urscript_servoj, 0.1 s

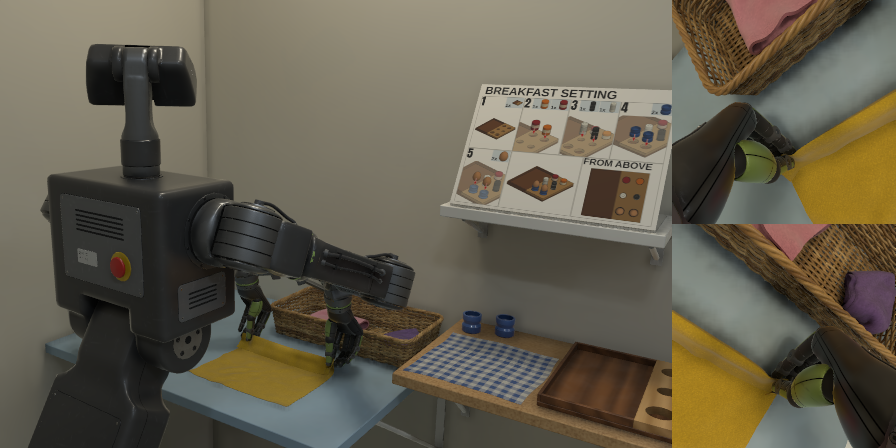R joints 65 21 -88 76 59 -71 59, 505 -72 34, -42 0 -91, 91 1 -42, 0, tips 15 40 125, 21 53 126, 3 50 125, -12 47 122, -28 49 109. L joints 56 34 -74 81 55 -73 47, 504 176 32, -42 -1 -91, -91 -1 42, 0, tips 13 -42 124, 21 -52 126, 4 -51 125, -13 -47 122, -28 -49 109. Torso joints 473. Base. Camera -708 -872 707, 81 53 -23, 55 -83 2
servoj([1.1418, 0.3731, -1.5383, 1.3252, 1.0232, -1.2335, 1.0249]) # right
rq_move(255) # right
set_thumb([0.015, 0.040, 0.125]) # right
set_index([0.021, 0.053, 0.126]) # right
set_middle([0.003, 0.050, 0.125]) # right
set_ring([-0.012, 0.047, 0.122]) # right
set_little([-0.028, 0.049, 0.109]) # right
servoj([0.9806, 0.5970, -1.2837, 1.4121, 0.9552, -1.2824, 0.8243]) # left
rq_move(255) # left
set_thumb([0.013, -0.042, 0.124]) # left
set_index([0.021, -0.052, 0.126]) # left
set_middle([0.004, -0.051, 0.125]) # left
set_ring([-0.013, -0.047, 0.122]) # left
set_little([-0.028, -0.049, 0.109]) # left
set_torso([0.473])
set_base([0.000, 0.000, 0.0000])

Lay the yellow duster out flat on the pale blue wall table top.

servoj([1.1430, 0.3695, -1.5370, 1.3175, 1.0251, -1.2330, 1.0203]) # right
set_thumb([0.018, 0.064, 0.113]) # right
set_index([0.020, 0.041, 0.120]) # right
set_middle([0.004, 0.050, 0.122]) # right
set_ring([-0.012, 0.052, 0.122]) # right
set_little([-0.029, 0.055, 0.111]) # right
servoj([0.9830, 0.5948, -1.2826, 1.4062, 0.9571, -1.2827, 0.8201]) # left
set_thumb([0.018, -0.064, 0.113]) # left
set_index([0.020, -0.040, 0.120]) # left
set_middle([0.004, -0.049, 0.122]) # left
set_ring([-0.013, -0.054, 0.122]) # left
set_little([-0.029, -0.055, 0.110]) # left
set_base([0.000, 0.000, 0.0002])
